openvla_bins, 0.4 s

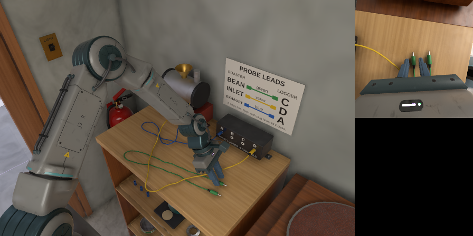R 139 207 934, 41 83 38, -51 56 -66, 25. Base. Camera 1629, -5 -78 -63

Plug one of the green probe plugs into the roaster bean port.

128 135 133 128 130 130 59 128 128 128
